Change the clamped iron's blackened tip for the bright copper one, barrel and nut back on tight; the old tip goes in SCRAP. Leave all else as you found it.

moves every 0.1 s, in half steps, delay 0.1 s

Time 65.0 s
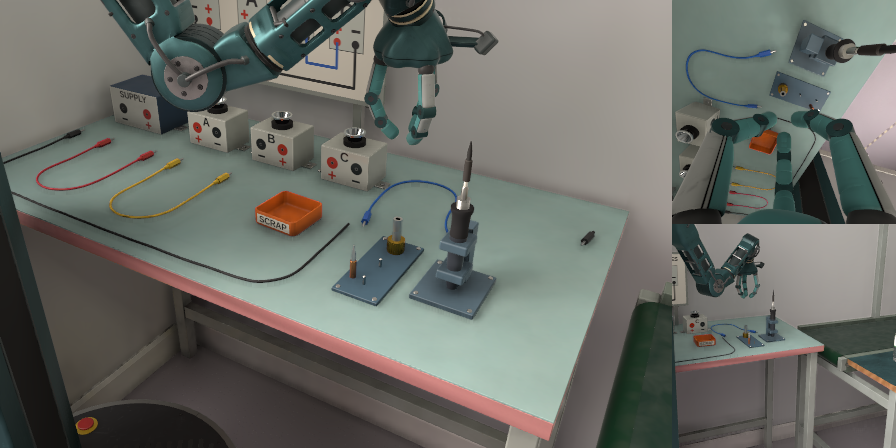C530 R528572448501600500436501423021t500481652i516509653m483510653e464552438

R540438442
R551468427
R555498419
R550524425
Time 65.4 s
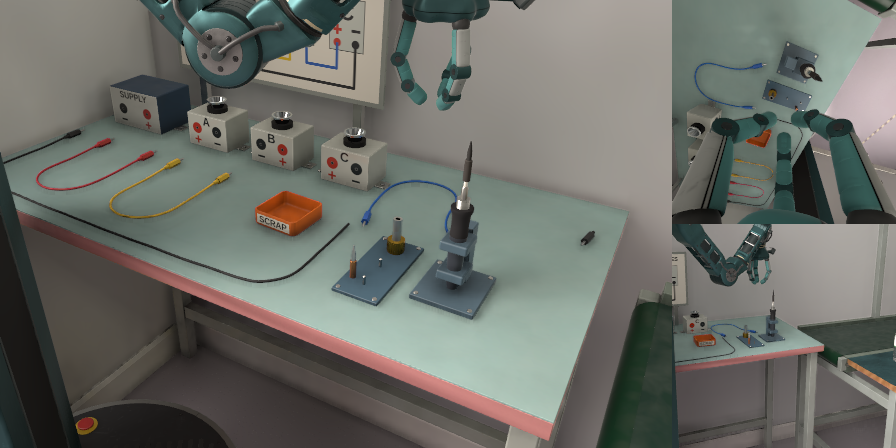C530 R535562437500600500436500423021t500481652i516509653m483510653e473545432

R537544445
R519558476
R505558496
R499548503
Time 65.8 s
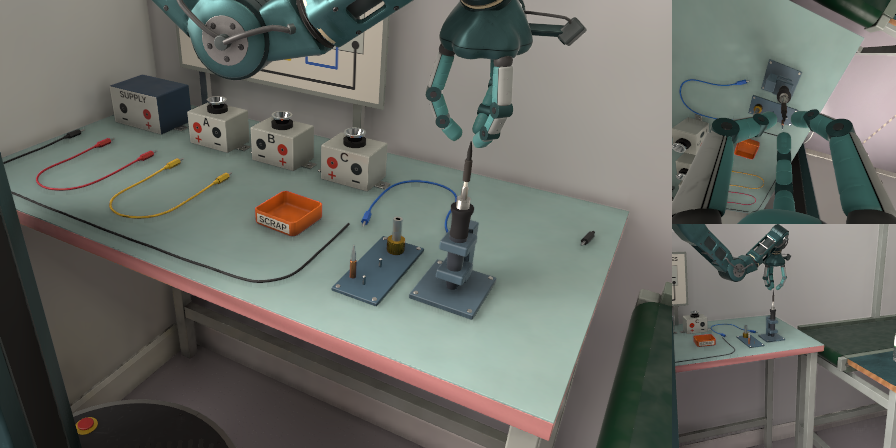C530 R544572425500600500436500423021t500481652i516509653m483510653e474543427

R499536503
R500528500
R500518500
hold
